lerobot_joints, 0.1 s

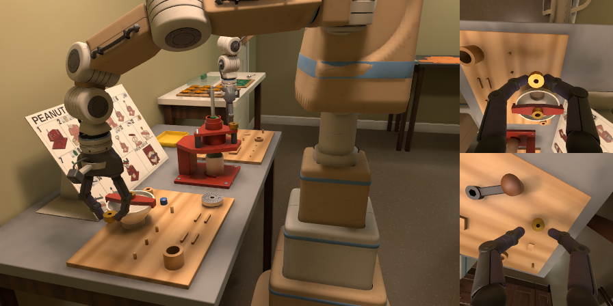R joints 95 40 -131 86 -51 5 -154, 407 -367 66, 1 0 -100, 35 -94 0, 39, tips 0 -28 146, 0 28 147. L joints 92 35 -125 57 -60 19 -60, 471 417 94, 0 -1 -100, 100 5 0, 22, tips 0 19 146, 0 -19 146. Torso joints 522. Base. Camera 65 969 478, 23 -90 -37, -97 -24 -2
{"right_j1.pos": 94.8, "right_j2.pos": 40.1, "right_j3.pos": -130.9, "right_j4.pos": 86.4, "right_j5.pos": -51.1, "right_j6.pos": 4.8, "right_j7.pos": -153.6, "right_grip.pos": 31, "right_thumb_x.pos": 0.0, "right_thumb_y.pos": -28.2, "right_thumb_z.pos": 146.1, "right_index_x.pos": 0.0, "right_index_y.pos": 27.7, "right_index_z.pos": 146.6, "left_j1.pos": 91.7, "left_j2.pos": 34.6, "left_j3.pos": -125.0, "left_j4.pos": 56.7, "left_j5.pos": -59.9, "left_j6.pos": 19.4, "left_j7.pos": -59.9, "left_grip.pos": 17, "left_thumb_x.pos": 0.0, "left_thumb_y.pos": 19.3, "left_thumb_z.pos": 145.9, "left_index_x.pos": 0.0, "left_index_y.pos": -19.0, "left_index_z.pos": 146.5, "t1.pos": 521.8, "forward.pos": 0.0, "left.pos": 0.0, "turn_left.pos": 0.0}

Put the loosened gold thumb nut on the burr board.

{"right_j1.pos": 94.6, "right_j2.pos": 40.0, "right_j3.pos": -130.9, "right_j4.pos": 86.2, "right_j5.pos": -51.0, "right_j6.pos": 4.7, "right_j7.pos": -153.6, "right_grip.pos": 31, "right_thumb_x.pos": 0.0, "right_thumb_y.pos": -28.0, "right_thumb_z.pos": 146.1, "right_index_x.pos": 0.0, "right_index_y.pos": 28.7, "right_index_z.pos": 146.8, "left_j1.pos": 85.3, "left_j2.pos": 32.2, "left_j3.pos": -123.4, "left_j4.pos": 49.2, "left_j5.pos": -57.2, "left_j6.pos": 19.2, "left_j7.pos": -63.1, "left_grip.pos": 6, "left_thumb_x.pos": 0.0, "left_thumb_y.pos": 5.5, "left_thumb_z.pos": 140.8, "left_index_x.pos": 0.0, "left_index_y.pos": 0.3, "left_index_z.pos": 139.2, "t1.pos": 523.1, "forward.pos": 0.0, "left.pos": 0.0, "turn_left.pos": 0.0}
